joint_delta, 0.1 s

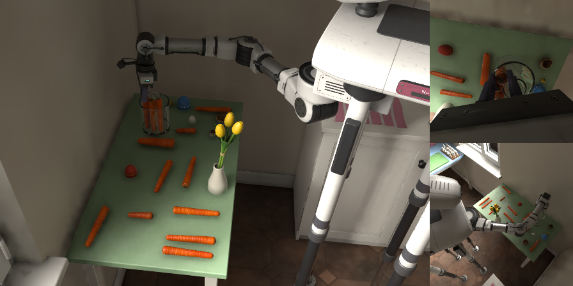R joints 39 88 -86 70 -92 87 -11, 885 -28 181, 8 7 -99, 67 -75 0, 24. Torso joints 676. Base. Camera 60 1077 1161, 32 -68 -67, -89 -45 3

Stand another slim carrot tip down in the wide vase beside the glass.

R500496497500497496500515
